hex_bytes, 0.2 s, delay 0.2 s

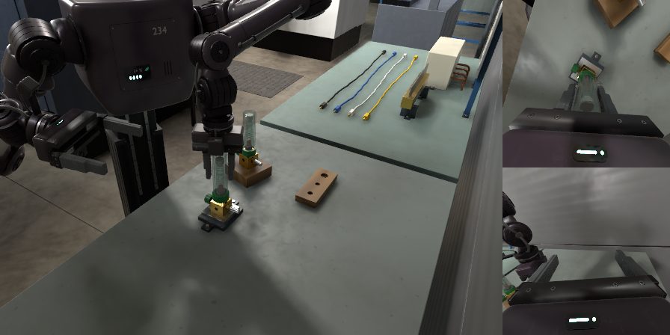R -221 328 541, 97 9 -23, -24 5 -97, 110. L -63 495 707, 0 100 0, 100 0 -7, 42. Base. Camera 628, 1 56 83, 100 -2 0

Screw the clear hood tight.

8008008008008008000008097FF7FC7FA7EB813C3A800800800
